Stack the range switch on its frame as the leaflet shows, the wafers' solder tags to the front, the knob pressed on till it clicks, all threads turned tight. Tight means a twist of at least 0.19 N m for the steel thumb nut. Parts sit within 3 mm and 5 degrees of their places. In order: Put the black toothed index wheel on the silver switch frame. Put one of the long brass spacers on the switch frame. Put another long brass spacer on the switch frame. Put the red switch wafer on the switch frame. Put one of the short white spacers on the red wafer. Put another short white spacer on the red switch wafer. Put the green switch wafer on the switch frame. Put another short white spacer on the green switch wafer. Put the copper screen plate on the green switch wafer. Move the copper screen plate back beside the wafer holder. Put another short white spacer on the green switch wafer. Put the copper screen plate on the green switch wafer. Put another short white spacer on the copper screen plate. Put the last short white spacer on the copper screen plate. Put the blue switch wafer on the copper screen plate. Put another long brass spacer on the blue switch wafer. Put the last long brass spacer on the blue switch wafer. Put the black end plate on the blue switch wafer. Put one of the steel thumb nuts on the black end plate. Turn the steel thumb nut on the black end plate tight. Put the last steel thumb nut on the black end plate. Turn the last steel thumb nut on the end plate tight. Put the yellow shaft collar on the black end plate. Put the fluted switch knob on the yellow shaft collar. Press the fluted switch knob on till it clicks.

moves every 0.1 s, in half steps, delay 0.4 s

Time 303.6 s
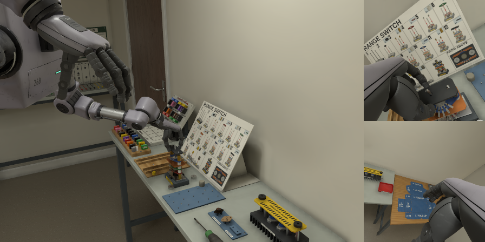C520 R462539398500600500599500490096t515488623i526605624m505606625r484606622l460602603e384510343 L486651590503600498418501443017t515475624i522431625m505455563r488457555l472460551e383594586

L501514499t503490498i499510497
L500504500t502491498i499509498
Lt502492498i499508498r500500501
Lt501493499i499506499m500500501
Lt501495499i499505499l500500501
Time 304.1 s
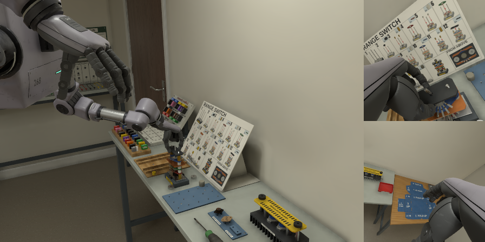C520 R462539398500600500599500490096t515488623i526605624m505606625r484606622l460602603e384510343 L486652590503600498418501443018t516476625i522430626m505455563r488457555l472460551e383594585

Lt500498500i500502500l500500501
Lt500501500i500500499m500500499r500500499l500500499
Li500499500m500500499l500500499
Lt500501500
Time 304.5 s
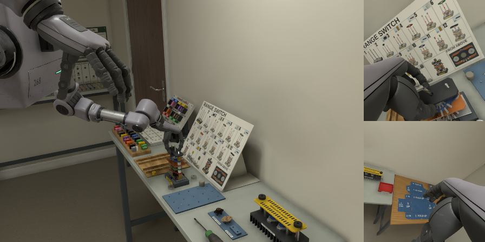C520 R462539398500600500599500490096t515488623i526605624m505606625r484606622l460602603e384510343 L486653590503600498418501443019t516476625i523430626m505455563r488457556l472460551e383595584

Li500499500
Lt500503500i500497500
Lt500506500i500495500m500501503r500501503l500501503
Lt500505500m500501507r500502506l500501504
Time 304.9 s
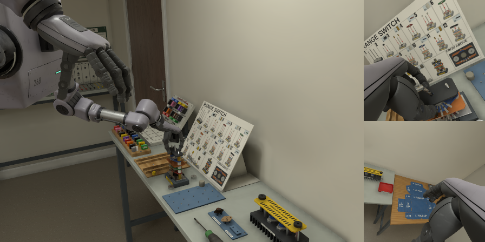C520 R462539398500600500599500490096t515488623i526605624m505606625r484606622l460602603e384510343 L486653590503600498418501443021t516478625i523429625m505455563r488457556l472460551e383595584

Li500498500m500502507r500502508l500501504
L500498500m500500506r500502506l500501505
L500486500m500500505r500501505
L500474500500498500500l500501504
L499472501500494500500
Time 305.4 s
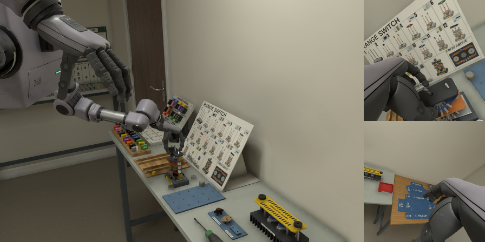C520 R462539398500600500599500490096t515488623i526605624m505606625r484606622l460602603e384510343 L486653590503600498418501443026t515482625i523425626m505456564r488458557l472461552e383595584

L499476499500490500500
L496476496500480500500m500500501
L495474494500472500500t500497500i500502500
L492474494500466503500t500498499
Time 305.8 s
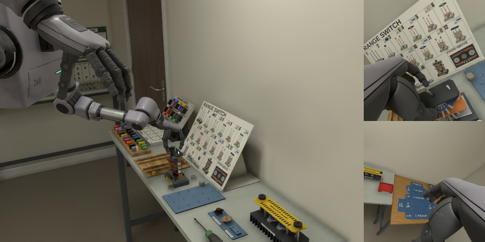C520 R462539398500600500599500490096t515488623i526605624m505606625r484606622l460602603e384510343 L486650590503600498418501442028t515483625i523424626m505457573r489460565l473462558e383593586

L490476493500464503500t500494499i500504499m500500499r500500499l500500499
L490478490500464503500t500498500i500501500m500499500r500500501l500501500
L489482488500464503500t499500500i500501500l500501500
L489486488499462501500t500498500i500503500m500500499r500500499l500500499
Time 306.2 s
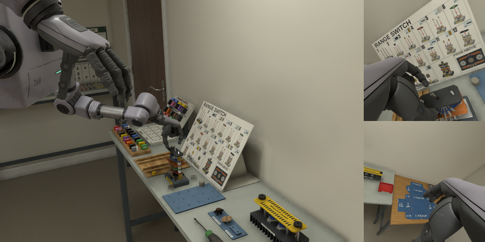C520 R462539398500600500599500490096t515488623i526605624m505606625r484606622l460602603e384510343 L485645589504600498427501432028t515483625i523424626m505457574r489460566l473462559e383595585

L489490488499462501500t500499500i500501500m500501500r500500499l500499500
L488496487501464501500t500498500i500501500
L488500484501464501500t500496500i500503500m500500499r500500499l500500499
L485510481499462501500t500501500i500500501m500499500r500500501l500500501
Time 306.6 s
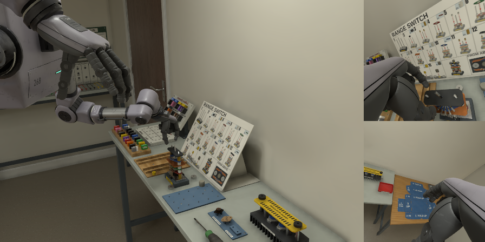C520 R462539398500600500599500490096t515488623i526605624m505606625r484606622l460602603e384510343 L483640588502600498447500415023t515479624i523427625m505456574r489460566l473463559e387601576

L484518480500462500500t500501500
L482532475500464500500i500499500m500500501l500500501
L482544473500464500500
L485556473501462501500
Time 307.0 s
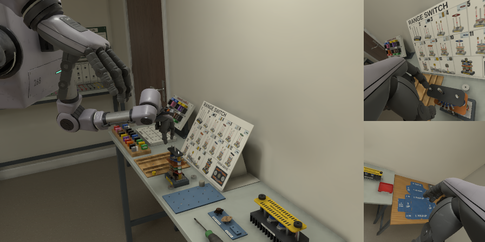C520 R462539398500600500599500490096t515488623i526605624m505606625r484606622l460602603e384510343 L480639585503600499473499404020t515477624i523429625m505457574r489460565l473462559e391606565

L491564470501464501500
L497568470501464501500
L501570475501464501500
L505572476501462501500
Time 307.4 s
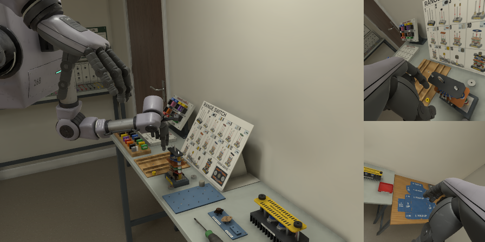C520 R462539398500600500599500490096t515488623i526605624m505606625r484606622l460602603e384510343 L477645580503600499500499400021t515478624i523429626m505456574r489460566l473462560e394609553

L511570479503464503500
L513566479501464504500
L515558483500468503500
L512544489500474503500
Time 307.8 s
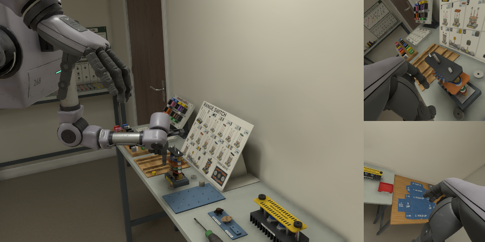C520 R462539398500600500599500490096t515488623i526605624m505606625r484606622l460602603e384510343 L475657574502600501524500403021t515478624i523429626m505456574r489460566l473462560e400611543

L509530495499482501500
L506516497500492500500
L501506499500498500500
L499500499
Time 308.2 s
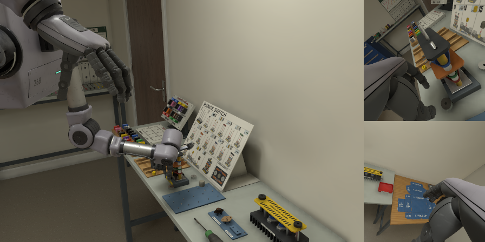C520 R462539398500600500599500490096t515488623i526605624m505606625r484606622l460602603e384510343 L478673569499600502551502414021t515478624i523429626m505457574r489460566l473462560e411611538

hold
L500502500
L503512503
L507522504
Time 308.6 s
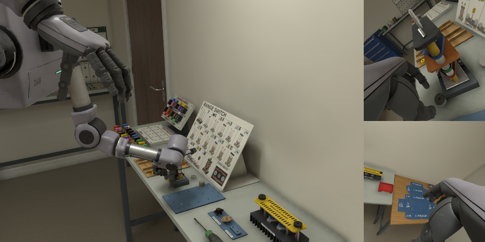C520 R462539398500600500599500490096t515488623i526605624m505606625r484606622l460602603e384510343 L479678569498600502558503419021t515478624i523429626m505457574r489460566l473462560e416611538

L508528506
L510530505
L507528504
L506520503
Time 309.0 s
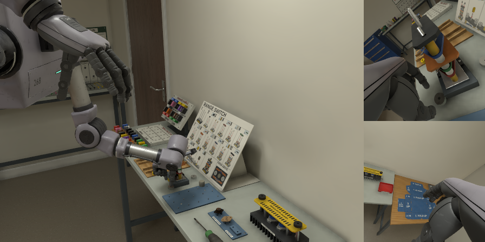C520 R462539398500600500599500490096t515488623i526605624m505606625r484606622l460602603e384510343 L479679569498600502558503418021t515478624i523429626m505457574r489460566l473462560e416611538

L503510503
hold
hold
Lt500498500i500501500
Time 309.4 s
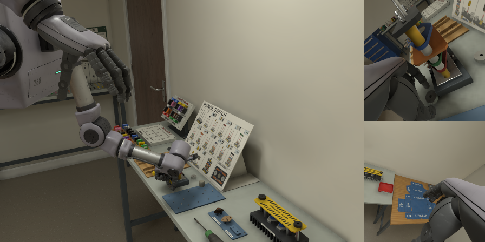C520 R462539398500600500599500490096t515488623i526605624m505606625r484606622l460602603e384510343 L481685570498600502558503418021t515478624i523429626m505457574r489460566l473462560e420610538

Lt500495500i500505500
hold
Lt500496500i500505500
Lt500496500i500505500
Lt500496500i500505500
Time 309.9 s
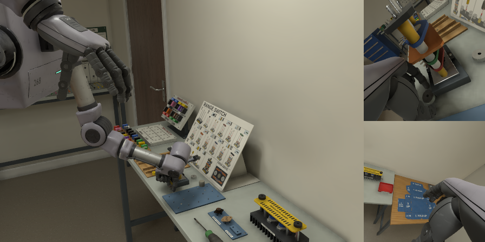C520 R462539398500600500599500490096t515488623i526605624m505606625r484606622l460602603e384510343 L481686570498600502558503418020t515478624i523429626m505457574r489460566l473462560e421610538

Lt500496500i500505500
Lt500499500i500502500
Lt501495498i500506498m500500499r500500499l500500499
Lt501490497i499509496m500500497r500500497l500500497
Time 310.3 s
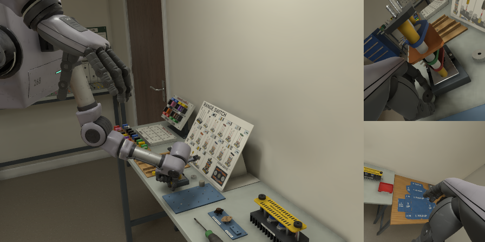C520 R462539398500600500599500490096t515488623i526605624m505606625r484606622l460602603e384510343 L481686570498600502558503418011t515472624i522436626m505457574r489460566l473462560e421610538

hold
Lt501489498i499509497m500500497r500500497
L500500500t502490498m500500497r500500497l500500498
Lm500500497l500500498
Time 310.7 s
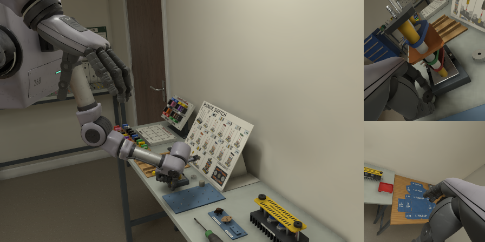C520 R462539398500600500599500490096t515488623i526605624m505606625r484606622l460602603e384510343 L481686570498600502558503418010t515472624i522438626m505456574r489460566l473462559e421610538

Li499510497m500500497r500500497l500500498
L500498500m500500497r500500497l500500498
L500486500
L497472500m500500497r500499497l500499498
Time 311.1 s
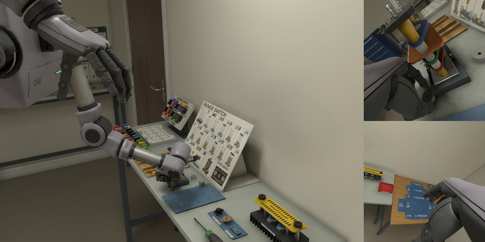C520 R462539398500600500599500490096t515488623i526605624m505606625r484606622l460602603e384510343 L481686570498600502558503418008t514470624i522438625m505456570r489460562l473462556e421610538

L490460501500508500500
L482450501497516500500
L470434501496526501500m500499498r500499499l500499498
L463420502496534501500
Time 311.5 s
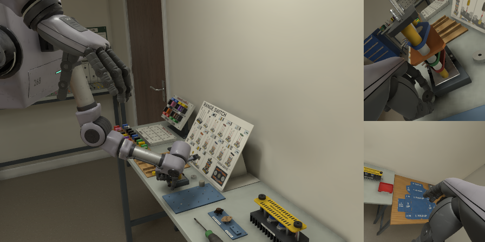C520 R462539398500600500599500490096t515488623i526605624m505606625r484606622l460602603e384510343 L481684570499600502558502418008t514470624i522438625m505456566r489460558l473462554e421610538

L465414503497536503500
L467412503497538503500
L480414505499538501500
L488416508499538501500
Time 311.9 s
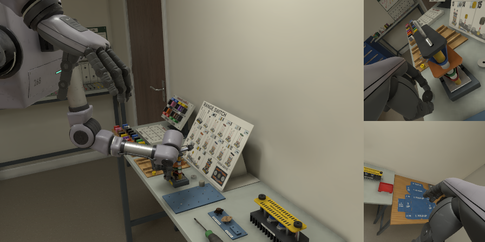C520 R462539398500600500599500490096t515488623i526605624m505606625r484606622l460602603e384510343 L477672570499600500545501411009t514470624i522438625m505456564r488459556l473461552e411611539

L511422512500540500500
L531436515501538501500
L550460518503538500500
L560484523503538497500
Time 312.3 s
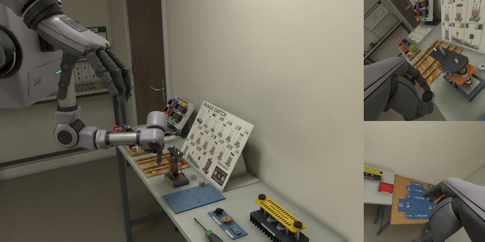C520 R462539398500600500599500490096t515488623i526605624m505606625r484606622l460602603e384510343 L470653571497600499519499402009t514470624i522438625m505455563r488458556l472461551e396611540

L560504523503536494500t503490497r500499500l500499500
L553514521503534494500
L542516515502528496500
L528512512500518497500
